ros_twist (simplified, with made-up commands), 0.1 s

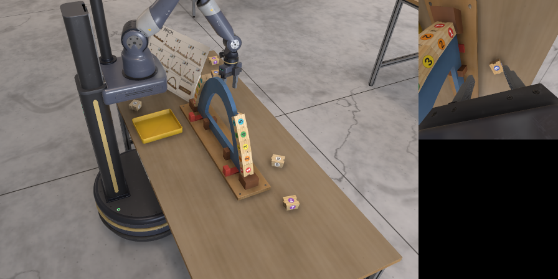R 446 -155 162, -8 -14 -99, 92 37 -13, 66. Base. Camera -215 -1501 1170, 29 69 -67, 93 -38 1

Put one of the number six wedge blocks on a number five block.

twist: {linear: {x: 0.055, y: -0.122, z: -0.193}, angular: {x: 0.60, y: 0.05, z: 0.32}}
gripper: {position: 0.066}
cmd_vel: {linear: {x: 0.000, y: 0.000}, angular: {z: 0.00}}
